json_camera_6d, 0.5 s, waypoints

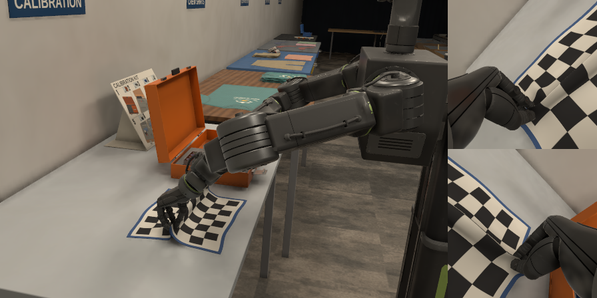R -68 111 1386, -6 94 33, -96 -15 25, 0, tips 12 26 104, 15 37 104, 4 37 104, -11 38 103, -23 40 92. L -135 190 1148, -6 94 33, 96 15 -24, 0, tips 13 -25 104, 19 -37 104, 4 -38 106, -11 -38 102, -23 -40 92. Base. Camera 1402, 4 -95 -32
{"right": {"position": [-0.068, 0.111, 1.386], "rotation": [-0.288, 0.300, -0.910, -0.956, -0.149, 0.253], "gripper": 0.000, "thumb": [0.012, 0.026, 0.104], "index": [0.015, 0.037, 0.104], "middle": [0.004, 0.037, 0.104], "ring": [-0.011, 0.038, 0.103], "little": [-0.023, 0.040, 0.092]}, "left": {"position": [-0.135, 0.190, 1.148], "rotation": [0.279, -0.302, 0.912, 0.958, 0.149, -0.244], "gripper": 0.000, "thumb": [0.013, -0.025, 0.104], "index": [0.019, -0.037, 0.104], "middle": [0.004, -0.038, 0.106], "ring": [-0.011, -0.038, 0.102], "little": [-0.023, -0.040, 0.092]}, "base": [0.000, 0.000, 0.000]}

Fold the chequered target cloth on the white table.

{"right": {"position": [-0.135, 0.034, 1.379], "rotation": [-0.247, 0.305, -0.920, -0.955, -0.236, 0.179], "gripper": 0.001, "thumb": [0.014, 0.038, 0.100], "index": [0.016, 0.031, 0.101], "middle": [0.004, 0.035, 0.103], "ring": [-0.011, 0.039, 0.102], "little": [-0.024, 0.039, 0.092]}, "left": {"position": [-0.215, 0.100, 1.136], "rotation": [0.240, -0.302, 0.923, 0.951, 0.266, -0.160], "gripper": 0.000, "thumb": [0.014, -0.040, 0.100], "index": [0.017, -0.030, 0.100], "middle": [0.004, -0.034, 0.103], "ring": [-0.011, -0.039, 0.102], "little": [-0.023, -0.041, 0.092]}, "base": [0.000, 0.000, 0.000]}
